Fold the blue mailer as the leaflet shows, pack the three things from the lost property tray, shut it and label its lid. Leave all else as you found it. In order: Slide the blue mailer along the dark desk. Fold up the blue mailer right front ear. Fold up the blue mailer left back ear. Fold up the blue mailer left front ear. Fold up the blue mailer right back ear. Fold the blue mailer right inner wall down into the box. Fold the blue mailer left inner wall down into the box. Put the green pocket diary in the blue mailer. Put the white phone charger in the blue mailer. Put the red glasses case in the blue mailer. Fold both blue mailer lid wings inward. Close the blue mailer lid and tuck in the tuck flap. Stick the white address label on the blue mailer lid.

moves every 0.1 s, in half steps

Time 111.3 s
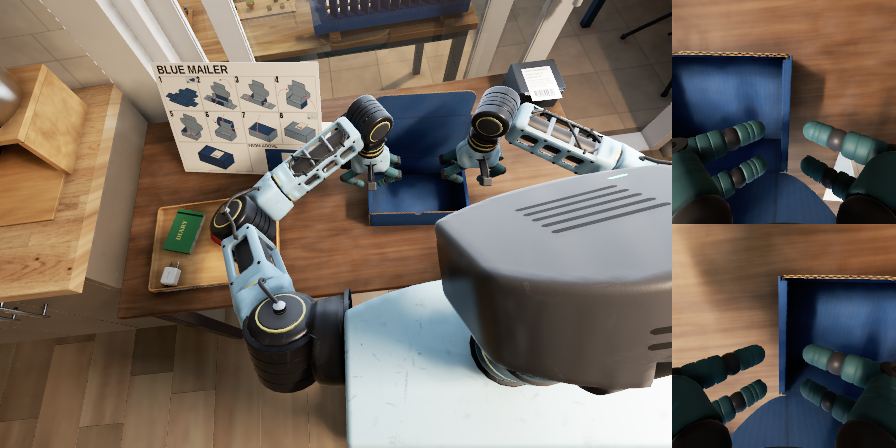C566 R556682355501600501400501499029t519477609i519523609m481523609r481477609e619637312 L500682355500600500400500500030t519523609i519477609m481477609r481523609e440641308

R500452498e498450501 L500452498e502450500
R500462498e498454500 L500462498e502454499
R500476498e496470499 L500476498e502468499
hold
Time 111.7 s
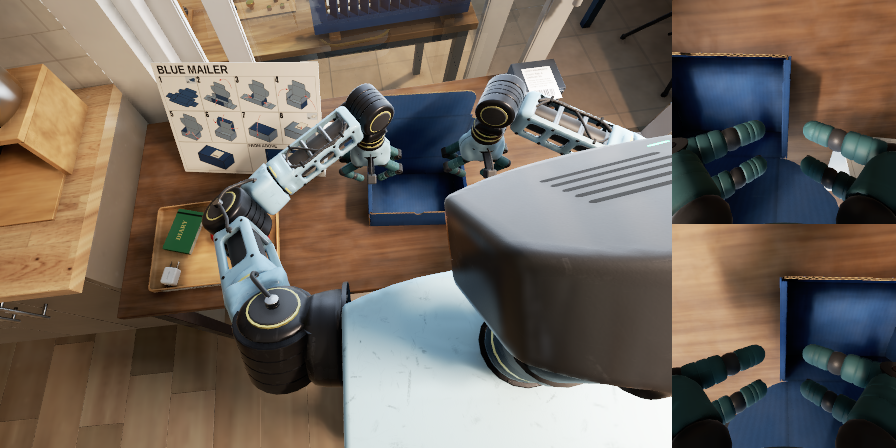C566 R556676355501600501400501499029t519477609i519523609m481523609r481477609e619629312 L500676355500600500400500500030t519523609i519477609m481477609r481523609e440633308

hold
hold
hold
L499498498t500504505i500496505m500496505r500503505
Lt500515516i500485516m500485516r500515516
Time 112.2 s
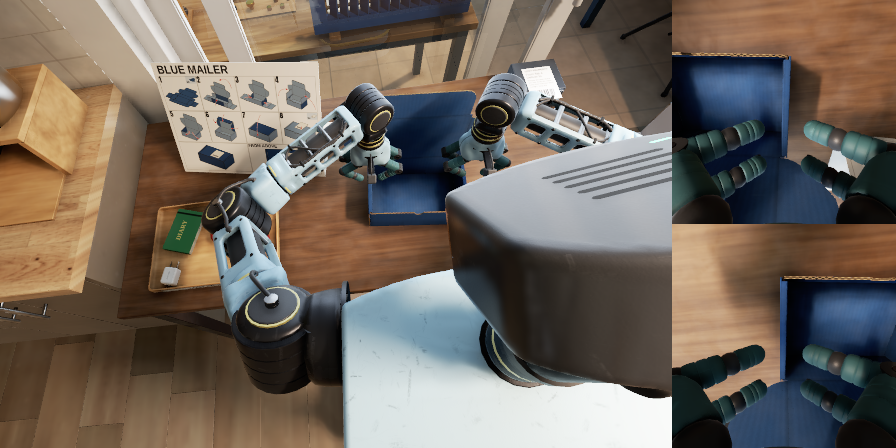C566 R556676355501600501400501499029t519477609i519523609m481523609r481477609e619629312 L500676355500600500400500500034t519525611i519475611m481475611r481524611e440633308

Lt500529521i500469522m500469522r500531522
Lt500536517i500464518m500464518r500536518
Lt500526508i500470509m500470509r500531509
hold
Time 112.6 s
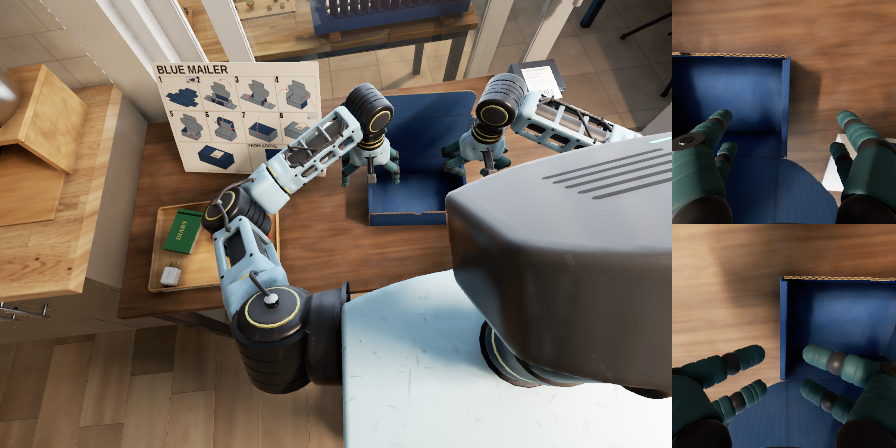C566 R556676355501600501400501499029t519477609i519523609m481523609r481477609e619629312 L500676355500600500400500500107t519562632i519439632m481439632r481562632e440633308

Lt500506499i500492499r500508499
hold
hold
Rt500496505i500504505m500504505r500497505 Lt500501500
Rt500485516i500515516m500516516r500485516
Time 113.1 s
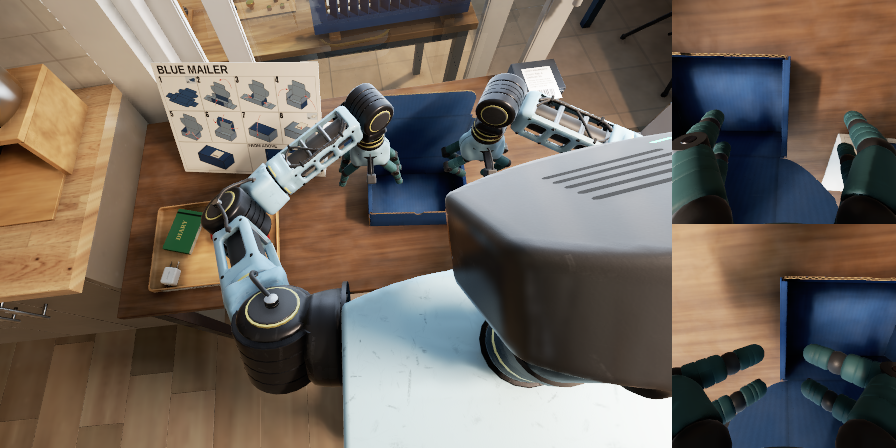C566 R556676355501600501400501499033t519475611i519525611m481524611r481475611e619629312 L500676355500600500400500500112t519566631i519434631m481434631r481566631e440633308

Rt500471522i500531522m500531522r500469522
Rt500464517i500536518m500536518r500464518
Ri500531509m500530509r500470509
Rm500518501
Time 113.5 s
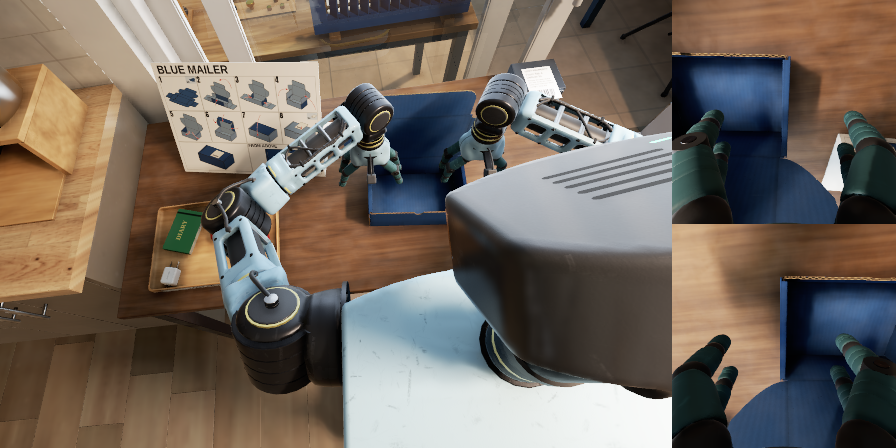C566 R556676355501600501400501499107t519438632i519562632m481561632r481439632e619629312 L500676355500600500400500500112t519566631i519434631m481434631r481566631e440633308

Rt500494499i500508499
hold
Rt500501500i500497500m500497500r500503500 L497500497t500497500i500504500m500503500r500496500
R523488489t500512500i500488500m500488500r500512500 L459504492500502500500t500495500i500505500m500505500r500494500
R552472479500502500500i500488500m500488500 L407510487500504500500t500495500i500505500
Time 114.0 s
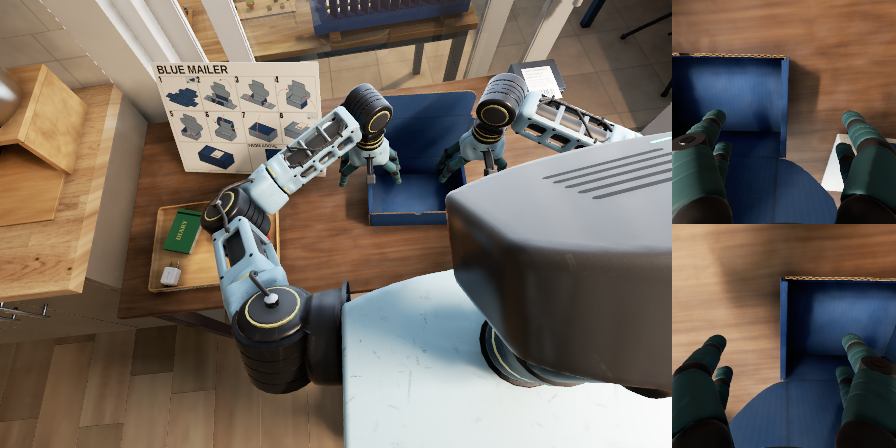C566 R557675354501600501400501499108t519438632i519563632m481562631r481438632e620629311 L498676355500600500400500500110t519563631i519437631m481437631r481563631e439633307

R582456466t500510499i500489499m500489499r500510499 L361512480500506500500t500495500i500505500m500504500r500495500
R600444458498502500500t500510499i500490499m500489499r500509499 L339508475500508500500t500499500i500502500m500501500r500498500
R611438454498502500500t500511500i500489500m500489500r500510500 L332504473500508502500t500494501i500510502m500510502r500490502
R615438455498502501500t500512500i500488500m500488500r500511500 L329502475500508502500t500499501i500503501m500502501r500497501
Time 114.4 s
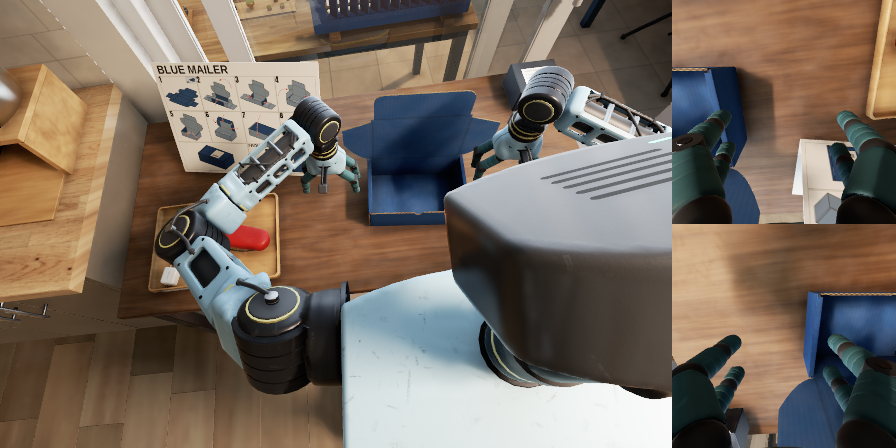C566 R572667348500600501400500501080t519453631i519549631m481548631r481451631e633625303 L473678351501600501400501505101t519559631i519442631m481441632r481558631e422629294

R608444457t500512500i500488500m500487500r500512500 L327504474500508502500t500493501i500511502m500510502r500489502
R595452463t500512500i500488500m500488500r500511500 L322506473500508502500t500501499i500497499m500498498r500503499
R564466472t500512500i500488500m500488500r500511500 L315510474500510502500
R534480485t500512500i500488500m500488500r500512500 L311512473500510502500
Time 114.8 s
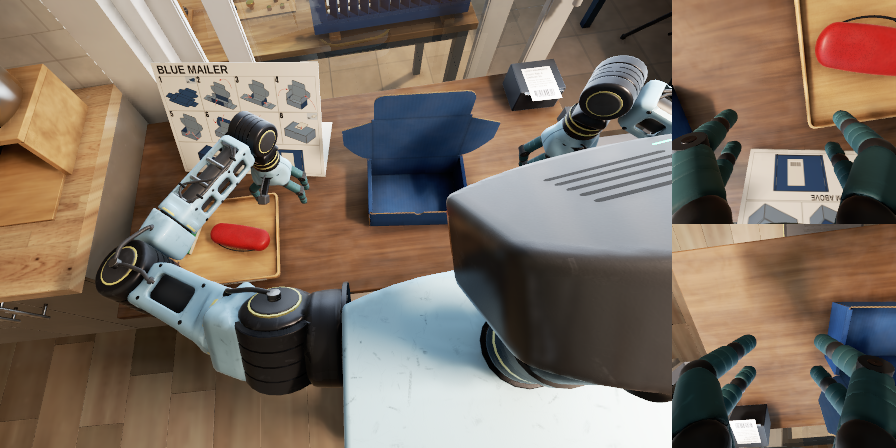C566 R589659342499600501400499501052t519468631i519535631m481535631r481463631e645618292 L443679347501600500400501510095t519556631i519445632m481445632r481554632e409619278

Rt500505500i500489500m500490500r500512500 L311514473500510502500
Rt500505500i500495500m500495500r500505500 L311516473500508502500m500499500
Ri500495500m500496500r500506500 L317518474500508502500
Rt500504499i500495499m500495499r500505499 L325518474500508502500r500501500
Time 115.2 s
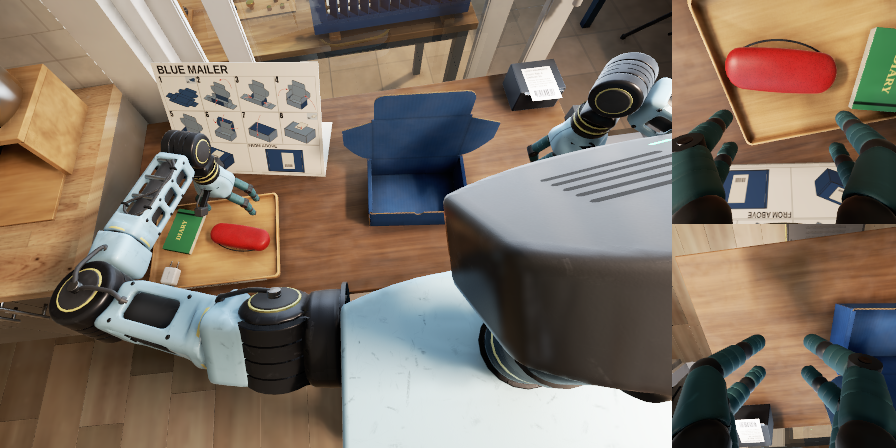C566 R590658342500600500400500501035t519475631i519527631m481526631r481472632e646617291 L411682343501600500401501515099t519558631i519442631m481442631r481557631e404611268

Rt500501500i500498500m500498500r500503500 L338516475501508502500
Ri500499500 L349516477501508502500
L365514479
L383514483499506504500
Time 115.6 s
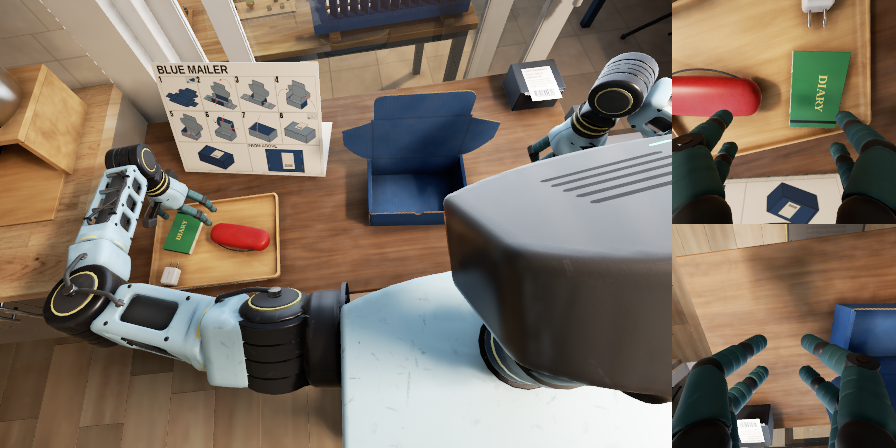C566 R590658342500600500400500501032t519476631i519524631m481524631r481475631e646617291 L383685339501600500402501520099t519558631i519442631m481442631r481558631e404611268

L423510488
L461506493
R503500497
hold
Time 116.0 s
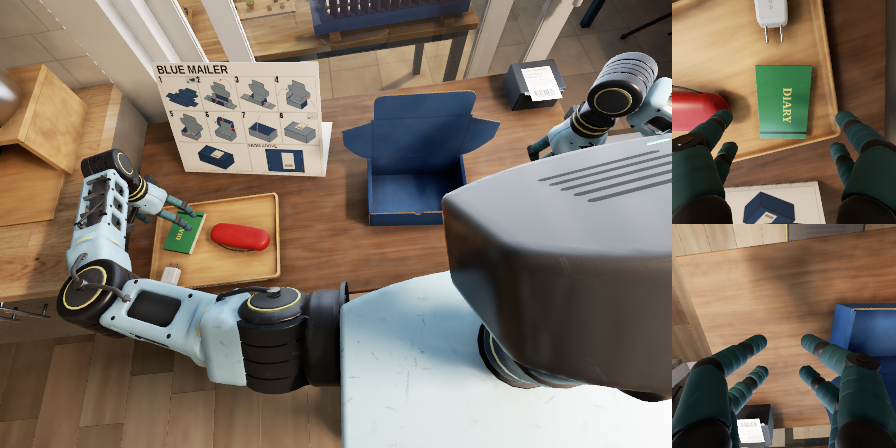C566 R590658342500600500400500501032t519476631i519524631m481524631r481475631e646617291 L373686338500600500402500521099t519558631i519442631m481442631r481558631e405613270

L504498499
hold
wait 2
R502500499
L503496497
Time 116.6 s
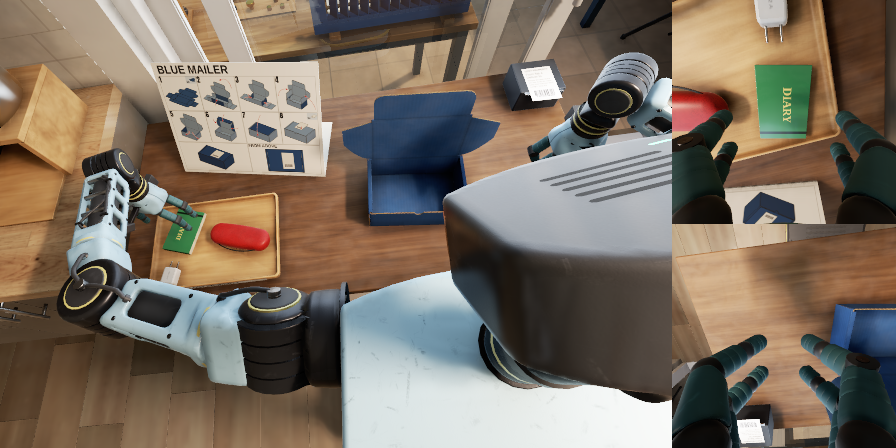C566 R590658342500600500400500501032t519476631i519524631m481524631r481475631e646617291 L373686338499600500402499521099t519558631i519442631m481442631r481558631e405613270

hold
L503498497
hold
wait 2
L503528495
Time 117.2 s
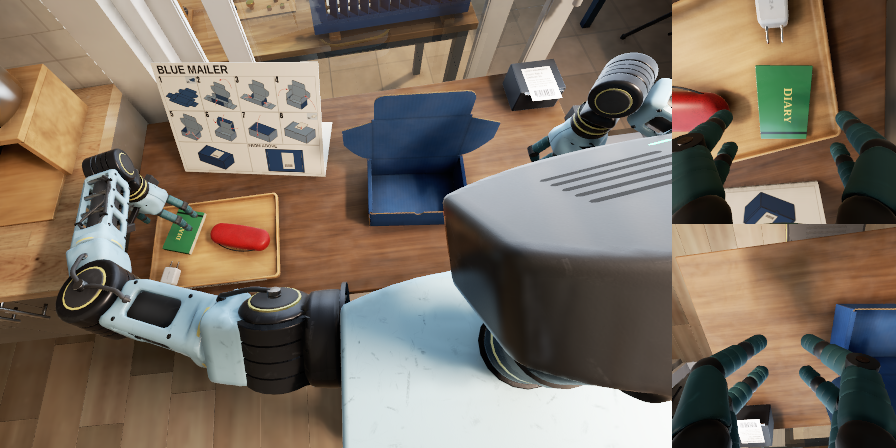C566 R590658342500600500400500501032t519476631i519524631m481524631r481475631e646617291 L373686338499600500402499521099t519558631i519442631m481442631r481558631e405613270

L504560491500498500500
R502500499 L503582486
L503584488e513530515
L502570490
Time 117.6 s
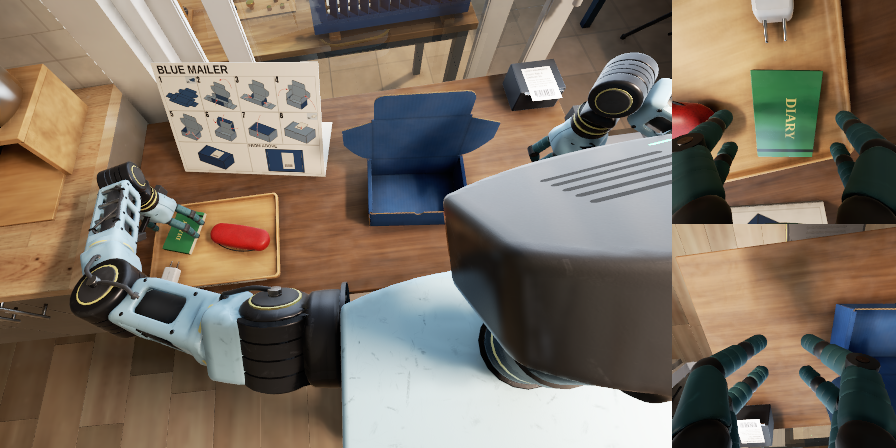C566 R590658342500600500400500501032t519476631i519524631m481524631r481475631e646617291 L374698336500600499402500520099t519558631i519442631m481442631r481558631e406618272

L501550494
R503500497 L501528496
hold
hold
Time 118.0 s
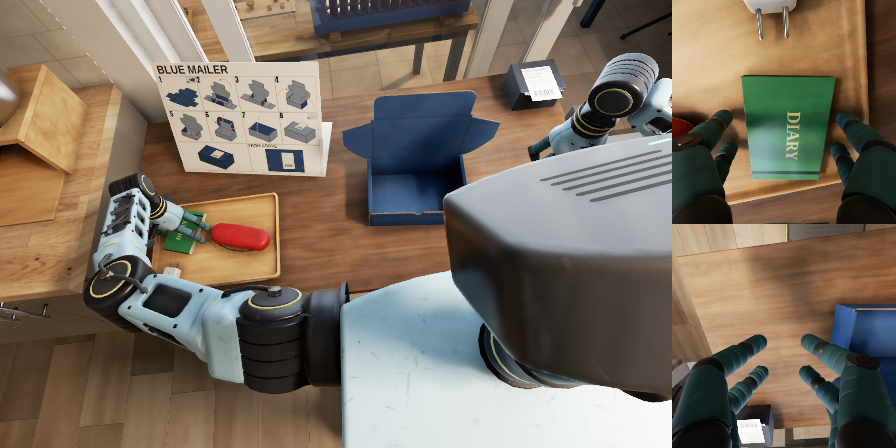C566 R590658342500600500400500501032t519476631i519524631m481524631r481475631e646617291 L374705336500600500402500520099t519558631i519442631m481442631r481558631e408621274

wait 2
Lt500495500i500504500m500505500r500495500
hold
Lt500495500i500504500m500505500
Lt500495500i500504500m500505500r500496500
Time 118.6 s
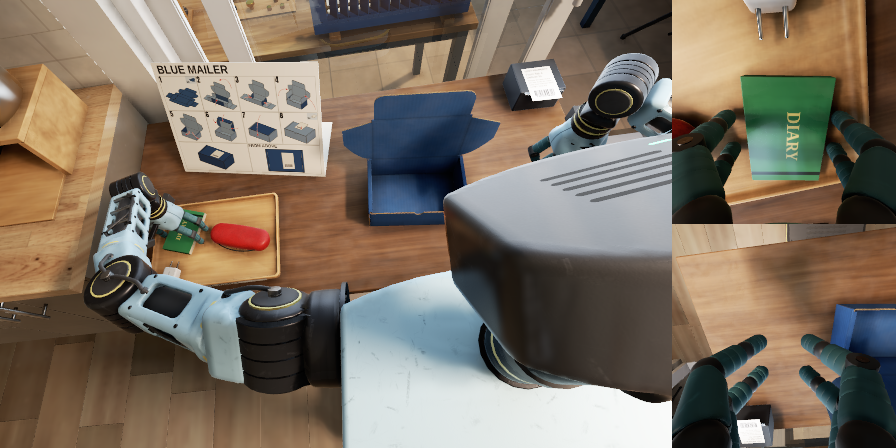C566 R590658342500600500400500501032t519476631i519524631m481524631r481475631e646617291 L374705336499600500402500520091t519553631i519446631m481446631r481554631e408621273

Lt500495500i500504500m500505500r500495500
Lt500495500i500504500m500505500
Lt500495500i500504500m500505500r500495500
Lt500494500i500504500m500505500r500495500
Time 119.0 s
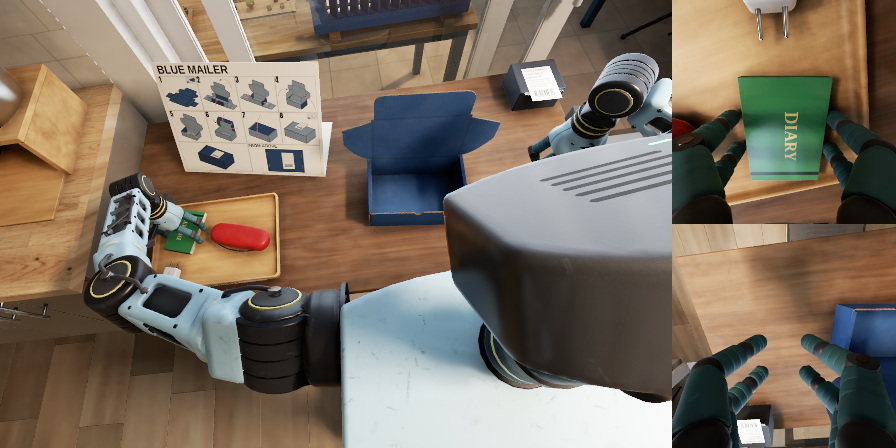C566 R590658342500600500400500501032t519476631i519524631m481524631r481475631e646617291 L373705336499600500402500520082t519548631i519450631m481451631r481549631e408620273

Lt500494500i500504500m500505500r500495500
Lt500499500i500504500m500501500r500495500
Lt500499500i500500499r500499500
Lt500494500i500508500m500510500r500492500
Lt500488500i500516500m500518500r500484500
Lt500484500i500523500m500524499r500478499
hold
Lt500485499
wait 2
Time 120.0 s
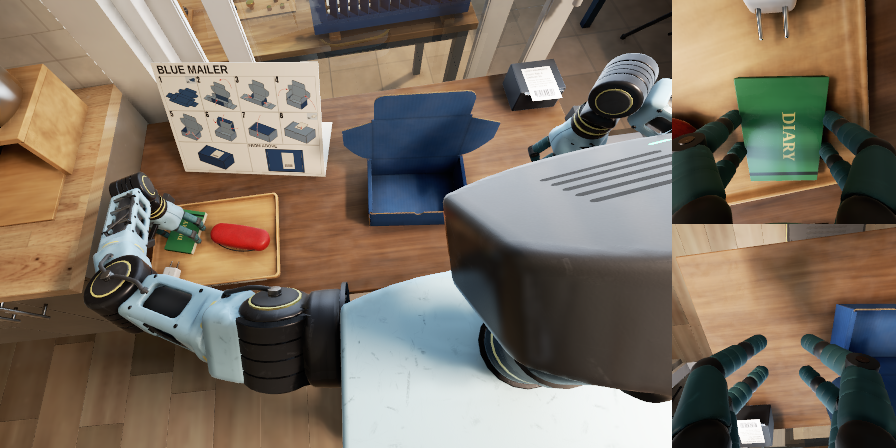C566 R590658342500600500400500501032t519476631i519524631m481524631r481475631e646617291 L374705336499600500402500520074t519543631i519453631m481454631r481545631e408621274

L502448499
L504404499
L516394500
L534418502500498498500
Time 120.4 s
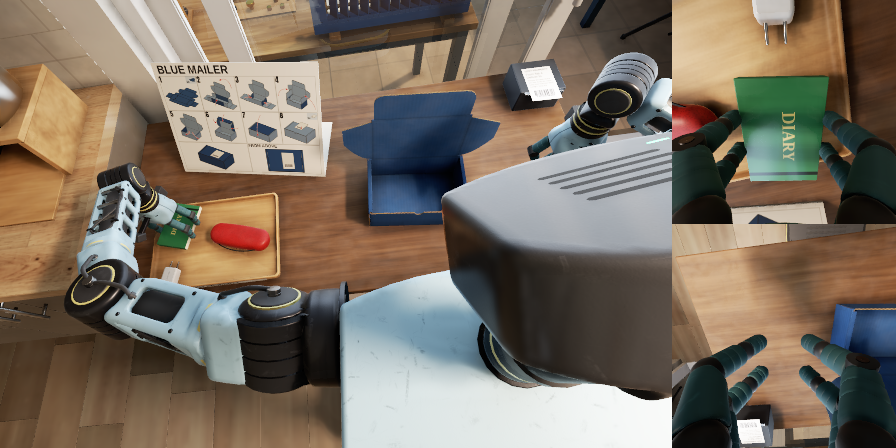C566 R590658342500600500400500501032t519476631i519524631m481524631r481475631e646617291 L374694336499600500402499520074t519543631i519453631m481454631r481544631e405614270

L562444506
L588456512500496498500
L616464515500496500500
L640468518500494500500
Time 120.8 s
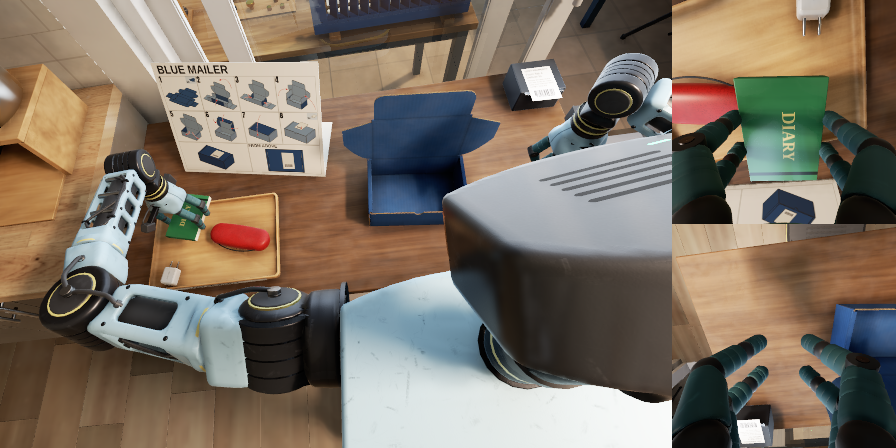C566 R590658342500600500400500501032t519476631i519524631m481524631r481475631e646617291 L387686338499600500402499518074t519543631i519453631m481454631r481544631e403609266

L663472522500494500500
L677476523500494498500
L691478526500494498500
L699482528500492498500e520548554
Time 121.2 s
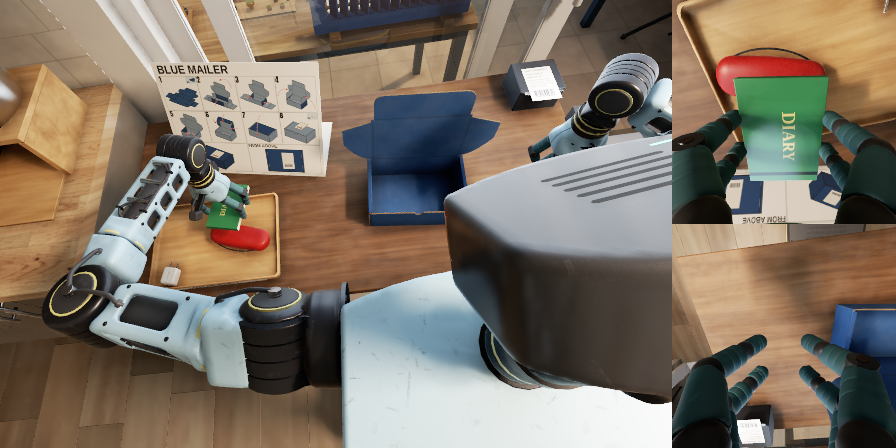C566 R590658342500600500400500501032t519476631i519524631m481524631r481475631e646617291 L415682342499600500401499515074t519543631i519453631m481454631r481544631e404611268

L705484527500492498500
L705486527500492498500
L701490526500494498500
L693492524500494498500
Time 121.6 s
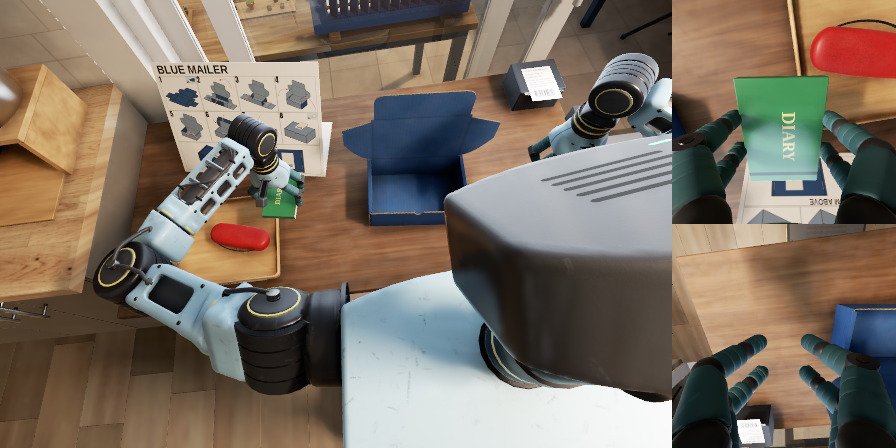C566 R590658342500600500400500501032t519476631i519524631m481524631r481475631e646617291 L450680347499600500401499510074t519543631i519453631m481454631r481544631e411622281

L682494522500494498500
L671496517500494498500
L662496517500494498500
L658498516502494499500
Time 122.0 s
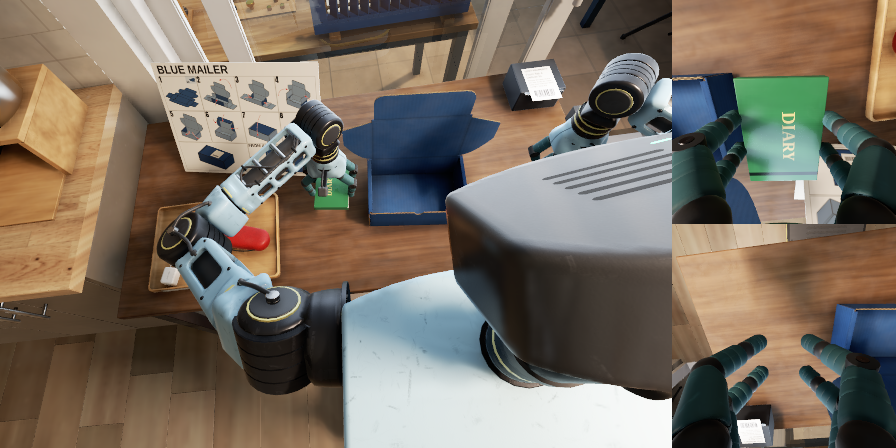C566 R591658342500600500400500501032t519476631i519524631m481524631r481475631e646617291 L480679351499600499400499506074t519543631i519453631m481454631r481544631e426632297

L660502517502494499500
L660508519502494499500e620516569
L655516522500494498500
L639522520
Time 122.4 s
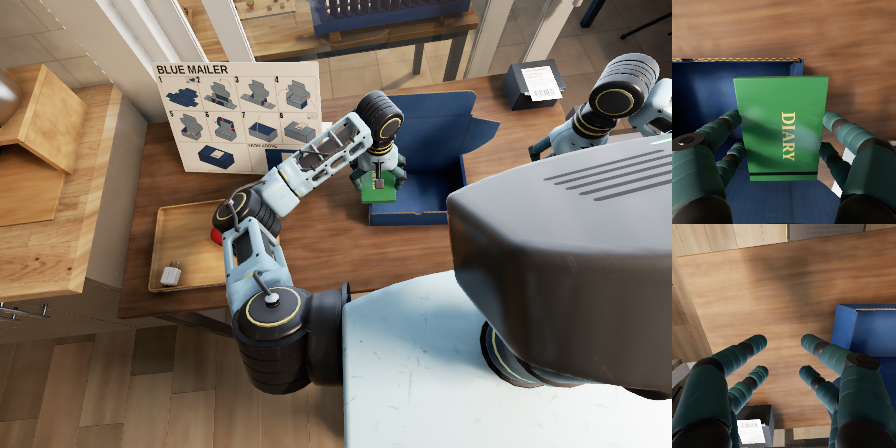C566 R591658342500600500400500501032t519476631i519524631m481524631r481475631e646617291 L507680354499600499400499502074t519543631i519453631m481454631r481544631e446635309

L595518514
L548508505502498499500
L512502501
hold
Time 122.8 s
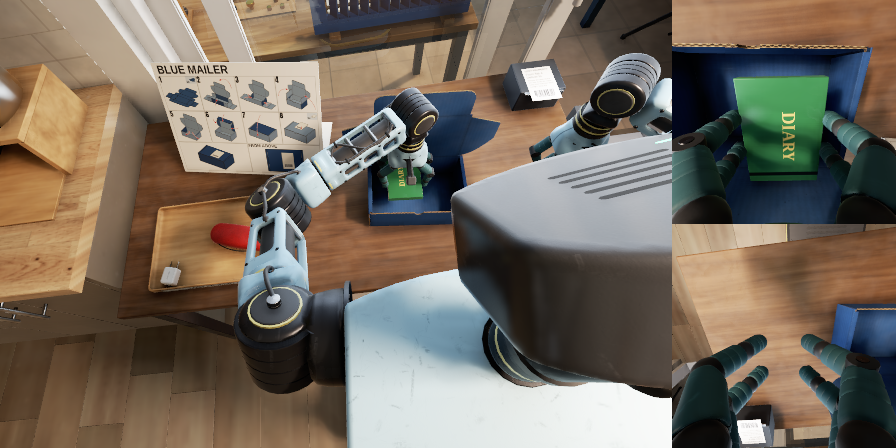C566 R591658342500600500400500501032t519476631i519524631m481524631r481475631e646617291 L519683356499600500400499501074t519543631i519453631m481454631r481544631e457636313

hold
hold
hold
hold
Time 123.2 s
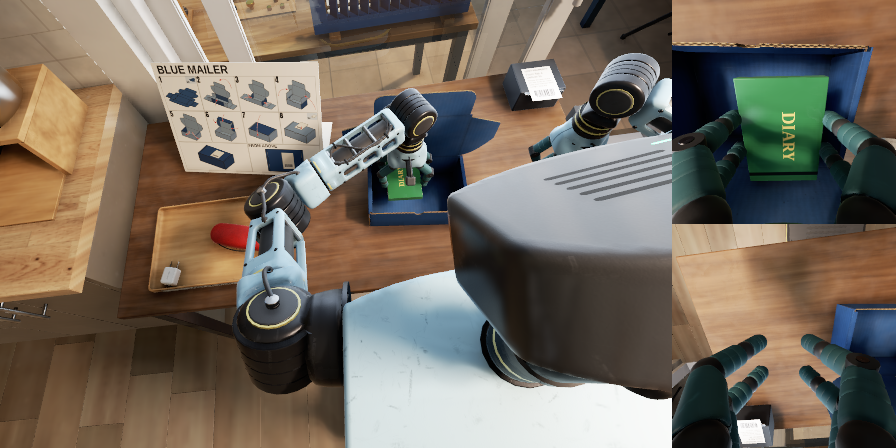C566 R591658342500600500400500501032t519476631i519524631m481524631r481475631e646617291 L519683357499600500400499501074t519543631i519453631m481454631r481544631e457636313

L495500497
hold
hold
L496498499
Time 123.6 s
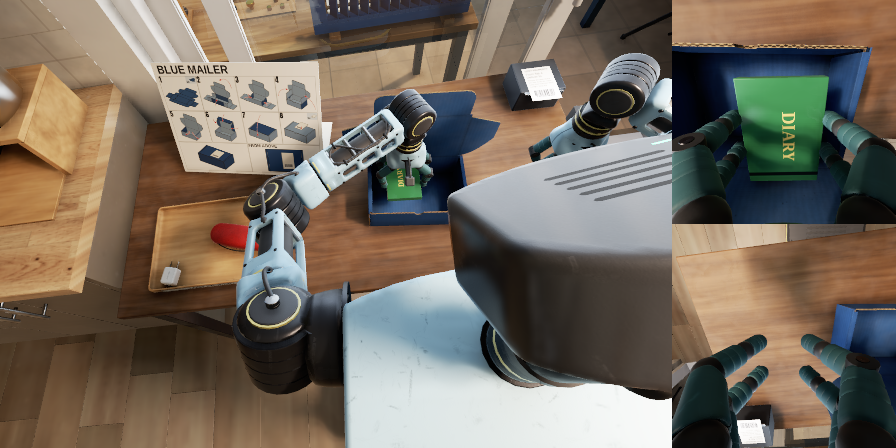C566 R591658342500600500400500501032t519476631i519524631m481524631r481475631e646617291 L519683356500600500400500501074t519543631i519453631m481454631r481544631e457636312

hold
hold
L499526498
L499554498
L499580498
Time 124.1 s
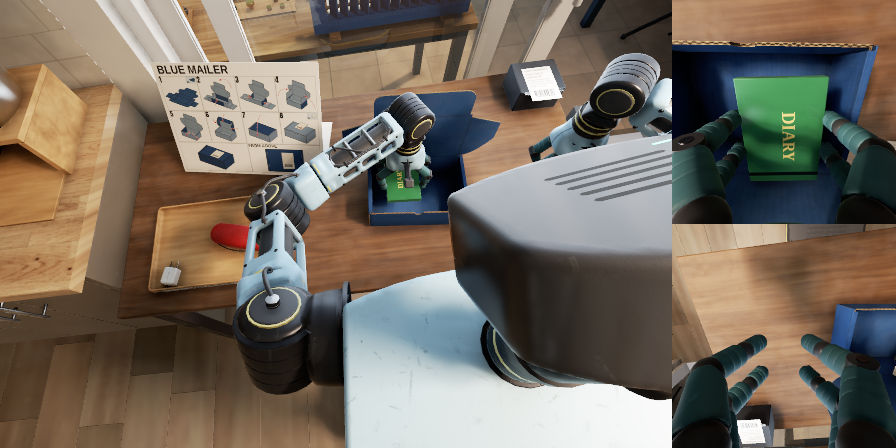C566 R591658342500600500400500501032t519476631i519524631m481524631r481475631e646617291 L519687356500600500400500501074t519543631i519453631m481454631r481544631e457637312

L496588499
L497582497
L497570497
L499552498
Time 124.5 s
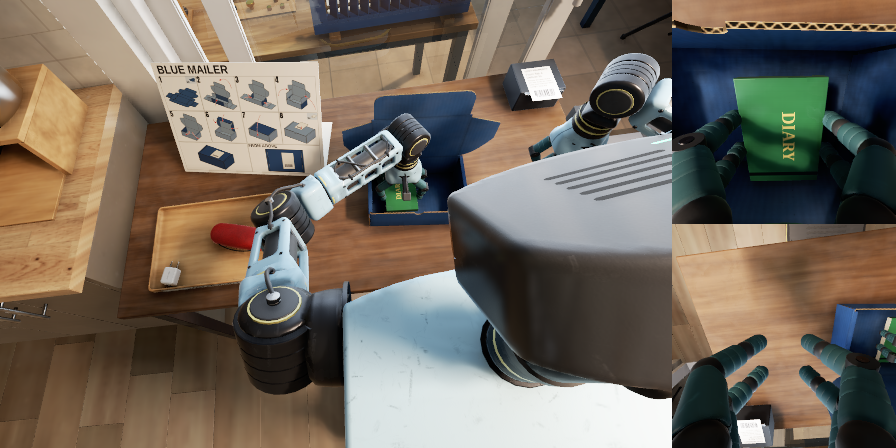C566 R591658342500600500400500501032t519476631i519524631m481524631r481475631e646617291 L519701357499600500400499501074t519543631i519453631m481454631r481544631e459641309

L499536498
L499520498
L499508498
hold
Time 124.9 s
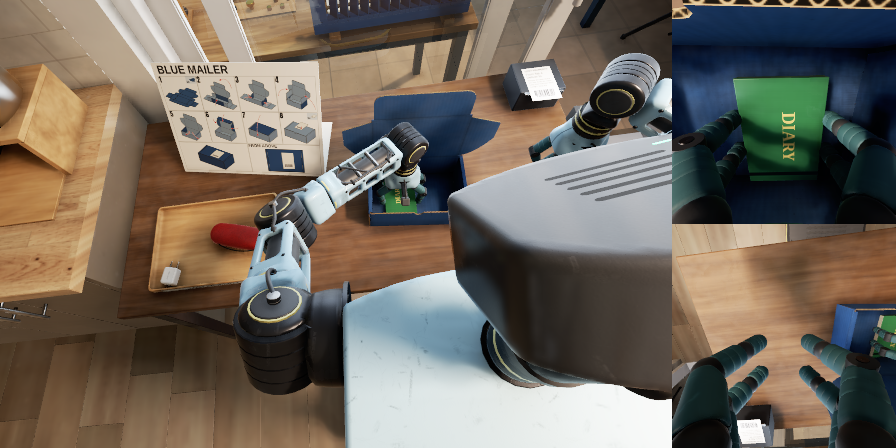C566 R591658342500600500400500501032t519476631i519524631m481524631r481475631e646617291 L519706356500600500400500501074t519543631i519453631m481454631r481544631e459643308

hold
L499502498t500493500i500511500m500512500r500490500
Lt500500501i500501500m500501500r500501500
Lt500502500i500498500m500498500r500502500
Lt500504500i500496500m500496500r500504500
Lt500510499i500490500m500491500r500509500
Lt500510500m500491500
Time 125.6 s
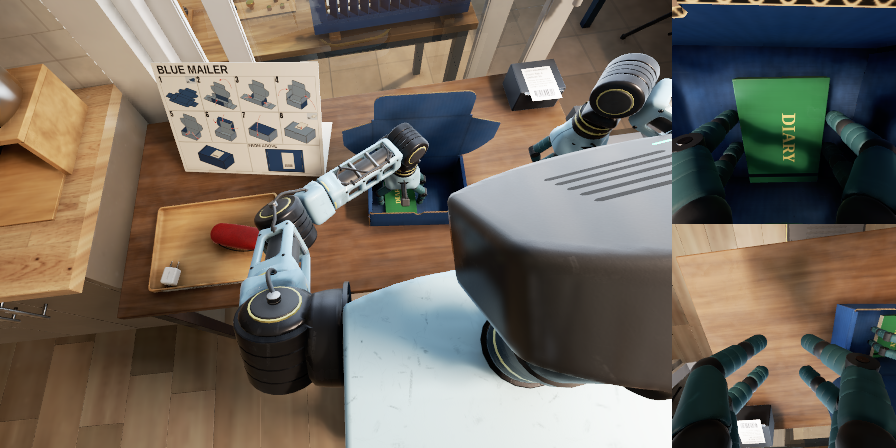C566 R591658342500600500400500501032t519476631i519524631m481524631r481475631e646617291 L519706356500600500400500501088t519551631i519446631m481448631r481551631e459643308

Lt500507500i500495500m500495500r500506500
Lt500502500i500499500m500499500
Li500501500
Li500502500
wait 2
L498436500t500488500i500511500m500512500r500489500
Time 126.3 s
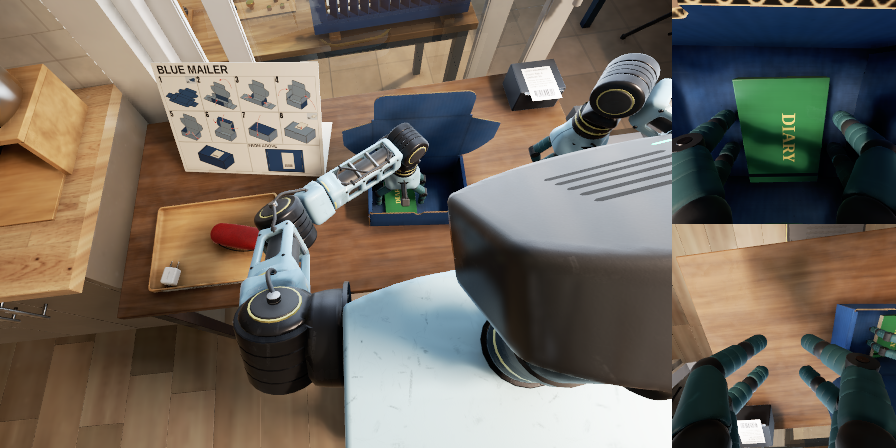C566 R591658342500600500400500501032t519476631i519524631m481524631r481475631e646617291 L519706356499600500400499501093t519555631i519445631m481445631r481555631e459643308

L495380497t500487500i500511500
L476356490t500488500i500511500m500512500r500489500
L445374479500502500500t500488500i500511500m500511500r500489500
L394406463t500495500i500511500m500511500r500489500
